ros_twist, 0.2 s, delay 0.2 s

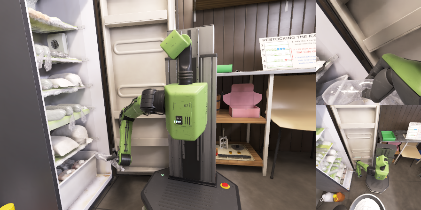R -57 -557 327, 1 -91 -42, -100 -2 2, 2, tips 13 30 124, 21 44 124, 4 49 126, -13 60 121. Base. Camera 818 150 882, -92 -35 -19, -35 94 -5

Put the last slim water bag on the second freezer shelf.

twist: {linear: {x: -0.001, y: -0.001, z: 0.103}, angular: {x: 0.00, y: 0.00, z: 0.00}}
gripper: {position: 0.000}
thumb: {thumb_x: 0.000, thumb_y: 0.000, thumb_z: 0.000}
index: {index_x: 0.000, index_y: 0.000, index_z: 0.000}
middle: {middle_x: 0.000, middle_y: 0.000, middle_z: 0.000}
ring: {ring_x: 0.000, ring_y: 0.000, ring_z: 0.000}
cmd_vel: {linear: {x: 0.000, y: 0.000}, angular: {z: 0.00}}
